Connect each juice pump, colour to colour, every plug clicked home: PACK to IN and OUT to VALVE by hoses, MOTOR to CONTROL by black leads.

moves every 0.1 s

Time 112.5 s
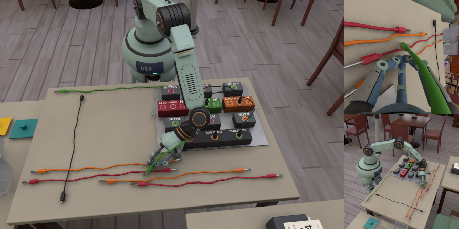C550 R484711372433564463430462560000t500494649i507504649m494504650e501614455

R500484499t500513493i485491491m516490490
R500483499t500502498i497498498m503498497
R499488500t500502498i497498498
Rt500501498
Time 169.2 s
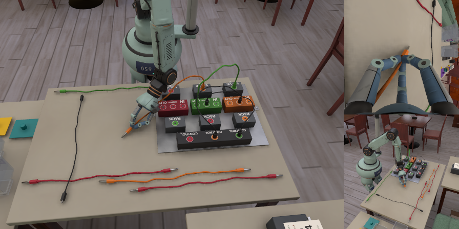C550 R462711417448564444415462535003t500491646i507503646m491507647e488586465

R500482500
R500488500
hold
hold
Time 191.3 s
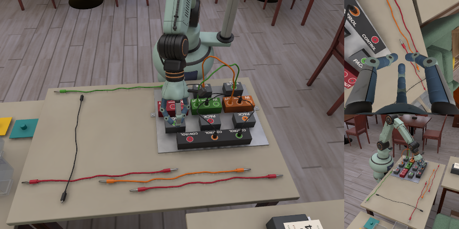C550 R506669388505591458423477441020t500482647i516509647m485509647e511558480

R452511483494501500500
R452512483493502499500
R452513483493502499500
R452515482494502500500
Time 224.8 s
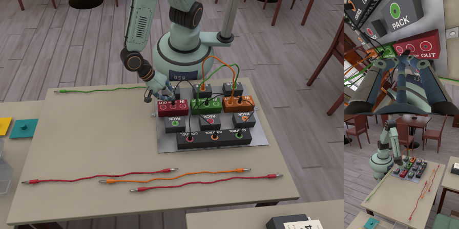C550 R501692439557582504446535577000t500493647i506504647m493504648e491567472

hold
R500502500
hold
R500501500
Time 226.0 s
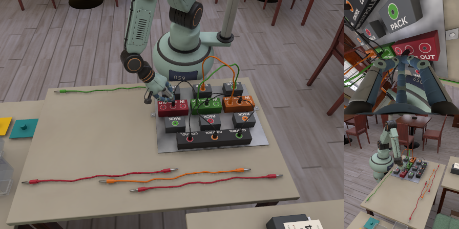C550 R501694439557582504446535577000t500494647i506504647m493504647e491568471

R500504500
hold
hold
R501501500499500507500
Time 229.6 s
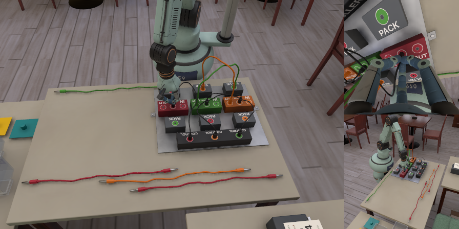C550 R502698439514599501436508576002t500489646i506504645m493506644e506560478

R503501501t500489500i512507502m488504503
R502498500i507504501m488504503
R500497500t500498500m496502501
R500497501t500501500m500501500
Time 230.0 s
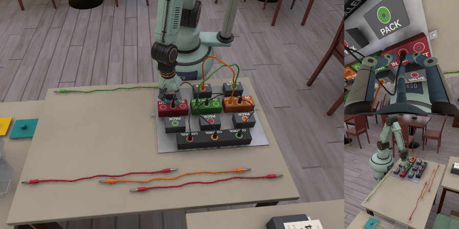C550 R503697439514599501436508576025t500479646i517510646m481510647e507559479

R500497500m501500500
R500497500
R500498500m501499500
hold
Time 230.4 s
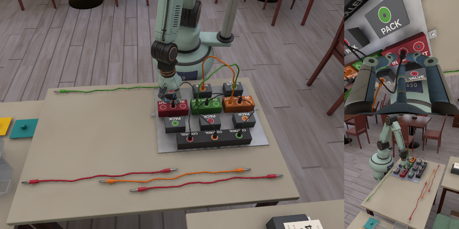C550 R503696439514599501436508576024t500480646i517510646m482510647e507559480

hold
R500499500
R500498500t500503499i496497498m505497498
R500498500t500502500i498499500m502499500
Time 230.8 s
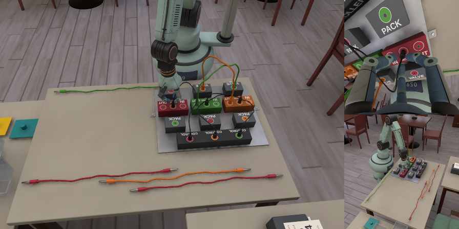C550 R503695439514599501436508576020t500482646i516509646m485509646e507559480

R500497500500502500500t500503499i496497498m505497498
R500491500500514500500t500499501i501501501m499501501
R500485501500528500500t500503499i496498498m504498498
R500482501500534500500t500500501i501501501m498501501
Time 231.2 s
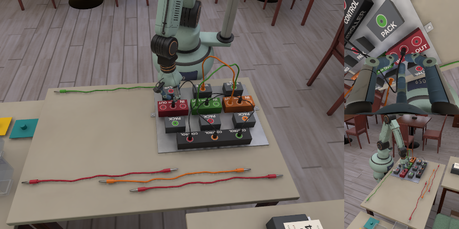C550 R503690439513599497460508591015t500484646i514508645m487508645e508556485

R500479501500532500500
R500472500500519500500m497501502
R500466500499506500500t500499500m498501501
R500464500496495501500
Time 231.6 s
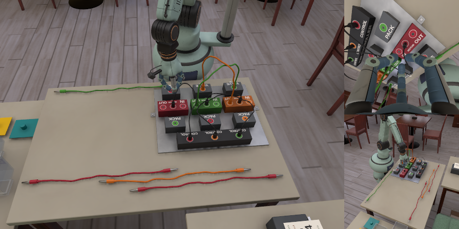C550 R503677439512599492481510598019t500482647i515509646m485509647e512552498

R502464499492488501500
R506466496490482501500
R510470491490477501500
R517479483492473500500
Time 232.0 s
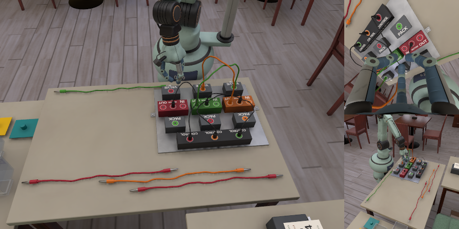C550 R506663436514597482453523585020t500482647i515509646m484509647e516549512

R522489477494471499500
R525498474496470499500
R526503474496470498500
R526505474496470497500
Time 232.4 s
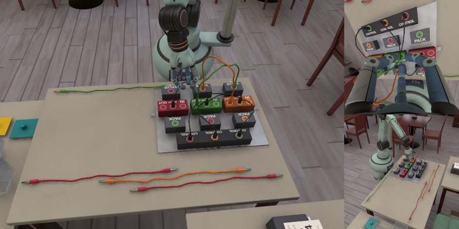C550 R518662425524596484421529554020t500482647i515509646m484509647e515550505

R527505473496470497500
R527506473495470497500
R527506473494471496500
R527507473493471495500
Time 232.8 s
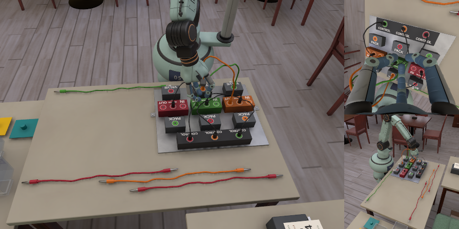C550 R530664414534594491407535512020t500482647i515509646m484509647e514554491

R528507473492471495500
R528507473491471495500
R528507473490471495500
R527507473489472495500
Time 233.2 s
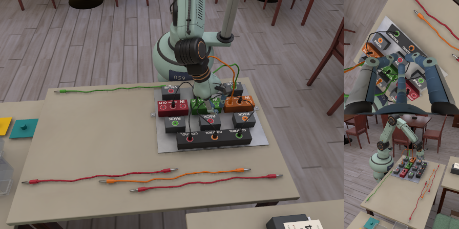C550 R543667402544590496414540467020t500482647i515509646m484509647e515560477

R527507473488472494500
R528507472487472494500
R528507473486473494500
R528507473486474493500
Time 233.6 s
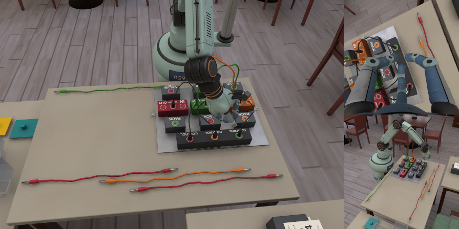C550 R555670390552585499441536428020t500482647i515509646m484509647e518568464

R527507474485475493500
R526509474484475493500
R527513474484475493500
R525520475484475493500
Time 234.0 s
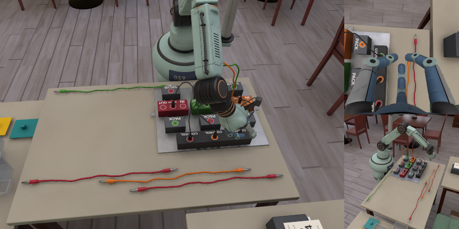C550 R566674380560580502472523407020t500482647i515509646m484509647e521579453

R523526477484475492500
R522530479483476491500
R521532479482477491500
R520532480482477491500
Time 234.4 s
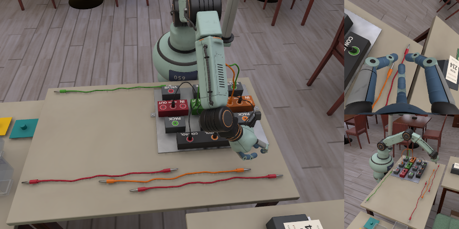C550 R577688370569572507514496401020t500482647i515509646m484509647e524596441

R519531481481478491500
R517529483481481492500
R515526486483484492500
R512524489487488494500
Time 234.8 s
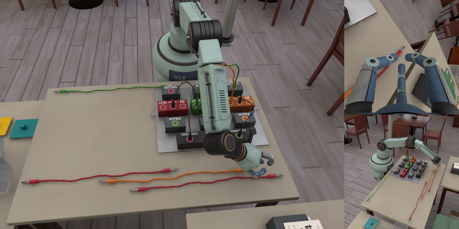C550 R585700363575566510539469413020t500482647i515509646m484509647e527615433

R509523491490492496500
R505520495494496498500
R502515498498499499500
R500508499
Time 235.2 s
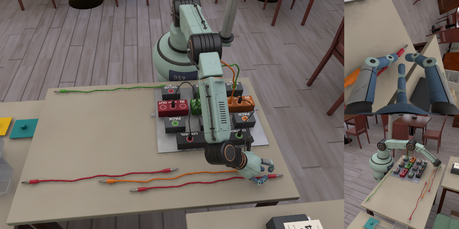C550 R587707361576564509543462418020t500482647i515509646m484509647e528626430

hold
hold
hold
R504507501500501500500
R507513501500502500500
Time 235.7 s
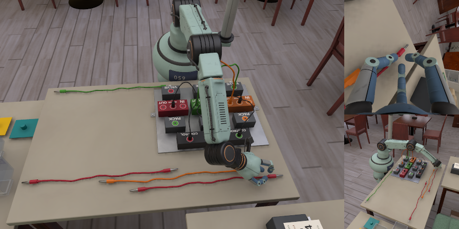C550 R587709361576564509542462418020t500482647i515509646m484509647e528627430

R506514501500502500500
R503512500
R501509499500501500500
R500507500
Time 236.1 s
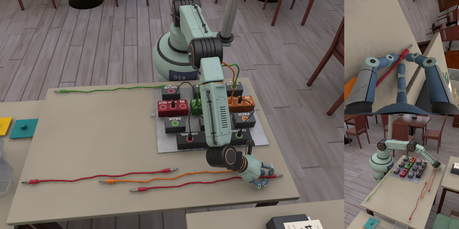C550 R589714361576564507540462417020t500482647i515509646m484509647e529630430

hold
Rm500499500
hold
Rt500497501m499498499
Rt500502501i497498500m504496499
R500504499m504497500
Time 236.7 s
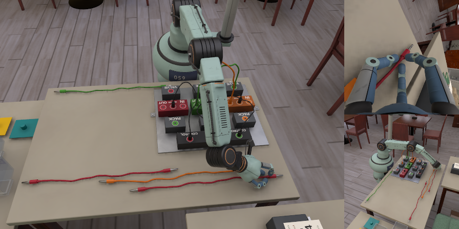C550 R589714361576564507540462417017t500484645i515509646m486509646e529630430

R500504498t500503501i496498500
R501504499t500503501i496498500m503498500
R501505499t500502501i496498500m503497500
Rt500503501i496498500m503497500
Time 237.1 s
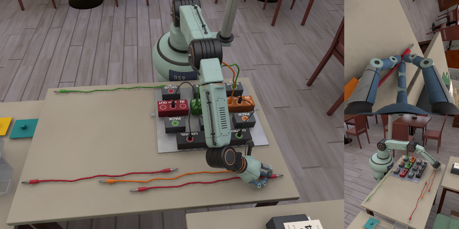C550 R589715361576564507540462417006t500491646i510506646m491507647e529631430

Rt500503501i496498500m504496500
Rt500504501i496497500m500498500
R501504500t500498500i496497500
R501501500i495497500
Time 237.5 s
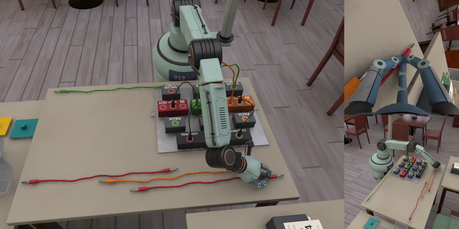C550 R589715361577564507540462417003t500493647i507504647m491509648e529631430

R501496499t500499500i498498499m501496499
R501492500t500508497i492496495m509492495
R500488500i492496494m510493494
R500484500t500509496
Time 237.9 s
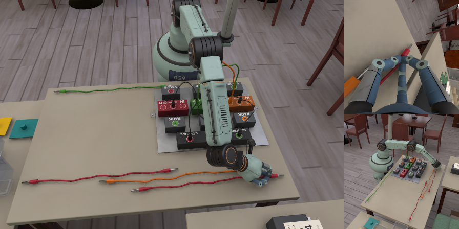C550 R589712361576564507540462417000t500492647i504503646m491507647e529628430

R500482500t500507497i495497496m508493495
R500488500
R500496500
hold
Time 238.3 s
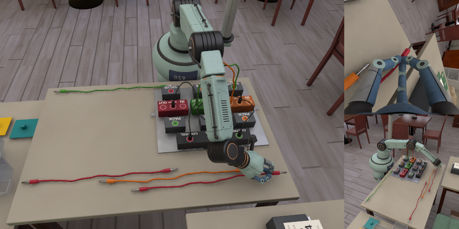C550 R589707361576564507540462417000t500492647i504503645m491507647e529624431

R500500500
R500497501500500501500
R498483504502502505500
R496467506503504510500
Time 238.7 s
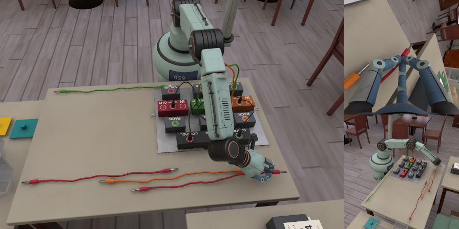C550 R589704361574567507540464416000t500492647i504503645m491507647e529620432

R494455509504506514500
R494450510506507517500
R494448510506507519500
R493449511506507519500
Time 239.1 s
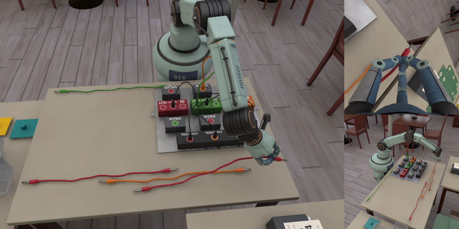C550 R586683365557582505538479410000t500492647i504503645m491507647e532599440

R491451514506507518500
R488454518506507519500
R482462526506507519500
R477470532506507519500
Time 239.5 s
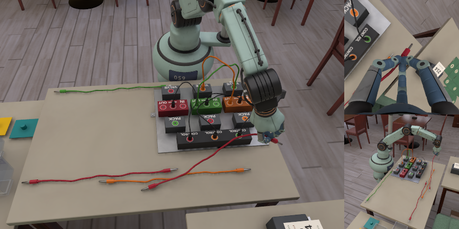C550 R579664374533594507531496405000t500492647i503503645m491507647e534585450

R473477536507507519500
R472482538507507519500
R471485540507508519500
R472487540506507519500
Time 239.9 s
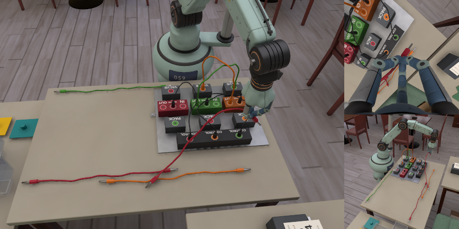C550 R566656390508599513518512402000t500492647i503503645m491507647e533573461

R471491541506507519500
R470497541507507519500
R471502541507507519500
R472508539507508519500
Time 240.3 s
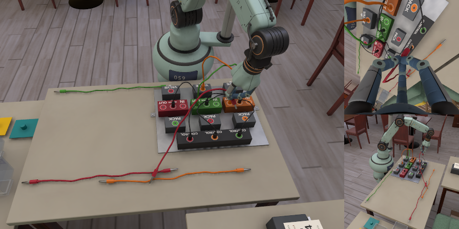C550 R553654408483596522503523403000t500492647i503503645m491507647e532566470

R477522532507508519500
R484537522507507519500
R492547511507507519500
R498549504506507517500
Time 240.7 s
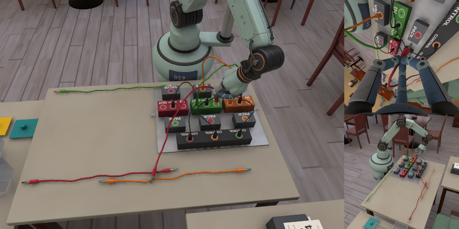C550 R545665418463587532487529405000t500492647i503503645m491507647e537571465

R501543501504505513500
R500534500502503508500
R500524500
R500515500
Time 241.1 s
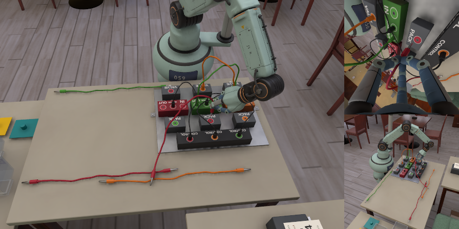C550 R544683419451578540475531408000t500492647i503503645m491507647e543582455

R500508500
hold
hold
hold
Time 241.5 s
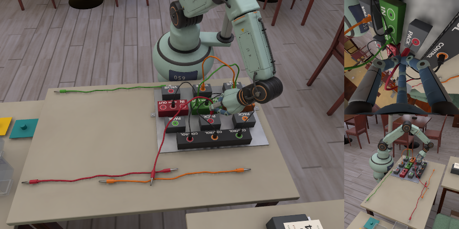C550 R544685419452578539475531408000t500492647i503503645m491507647e543583455

R500500500498500500500
R500501499497500500500
R501503499496500500500
R501504499497500500500
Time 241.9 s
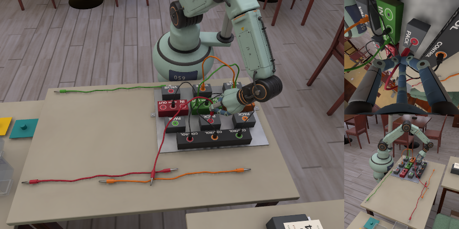C550 R544686418452580536475527407000t500492647i503503645m491507647e543582455

R501504499498500500500
R500504500
R500504500
R500504500
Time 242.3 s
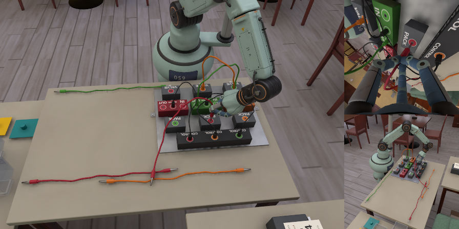C550 R545687418452580535475526407000t500492647i503503645m491507647e543582455

R500503500
R500503500
R500504500
R500505500
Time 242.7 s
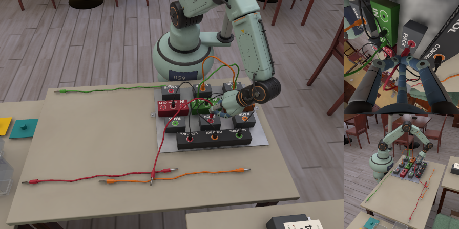C550 R545689418452580535475526407000t500492647i503503645m491507647e544583455

R500506500
R500505500
R500503500
hold
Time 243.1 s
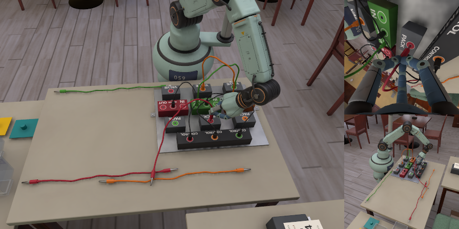C550 R545691418452580535475526407000t500492647i503503645m491507647e544584454

hold
hold
hold
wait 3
R499500501496500494500t500506497i496497498m507493495
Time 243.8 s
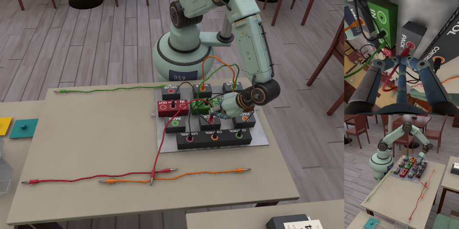C550 R545691418452581534475525406000t500492647i503503645m491507647e544584454

R497499502492500489500t500501498i501500500m503496497
R496498503490500486500t500495499i508503501m497499498
R496499502489500486500t500492500i511505502m495501500
R497499501490500486500t500493500m495501500
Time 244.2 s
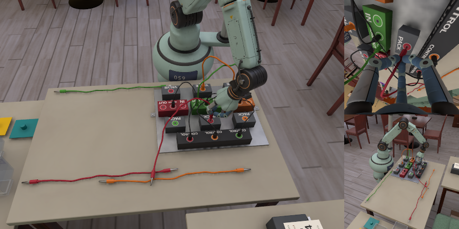C550 R544691419470593521480515403011t500486646i510506646m488507646e537574461

R497500502490500486500
R497501502490500486500t500499500
R497501502490500486500
R497501502490500486500
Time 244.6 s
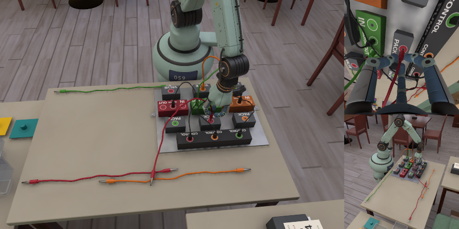C550 R543691419488599509482506402016t500484647i514508647m486508647e530566469

R497501502491500487500
R498501501495500492500
R499501500498500498500
hold
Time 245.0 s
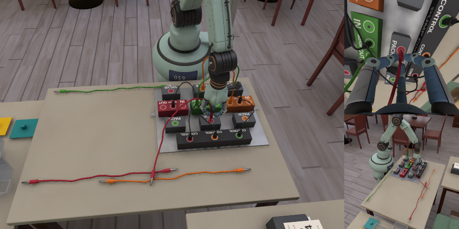C550 R543692419500600500482500402016t500484647i514508647m486508647e526563473

hold
R499500501t500505500i495497500m505498500
R498500502
R498500501t500505500i495497500m505497500
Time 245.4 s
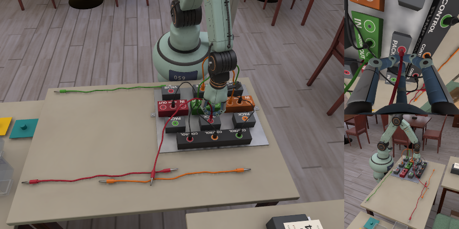C550 R542692420500600500482500402008t500488647i510506647m489507647e526563473

Rt500505500i495497500m505497500
Rt500505500i495497500m505497500
R500502500t500504498i494497497m506496497
R501506500t500513493i483490489m517490489
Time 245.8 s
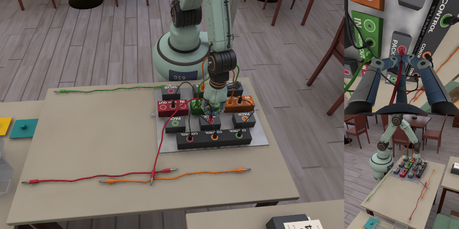C550 R542692420500600500482500402004t500490647i508504648m491505648e526563473

R501511500t500521487i474485480m526485480
R501513500t500524486i471484477m529483477
R501515500t500523486
R501515501m528483478
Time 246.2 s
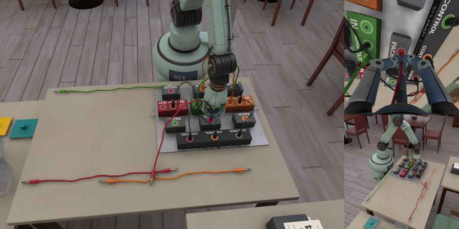C550 R543695419500600499482499402003t500491647i508504647m492506647e526564471

R500518501
R500519500
R500517501i472484478
R500518500
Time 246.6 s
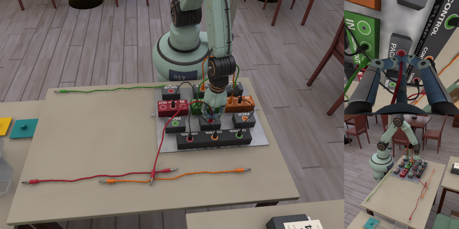C550 R543697420500600498482498402003t500491646i508505647m492506647e527566469

hold
hold
R500512500t500520488i475485481m525484481
R500507500t500509494i487492490m513491490
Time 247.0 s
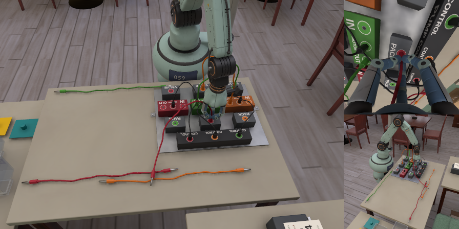C550 R543697420500600499482499402003t500491646i508504647m492506647e527566469

R500503500t500496499i502501498m498499498
R500498500t500492501i507504500m492503500
R500491500t500491501i508505500m492503500
R500483500t500494501i507504501
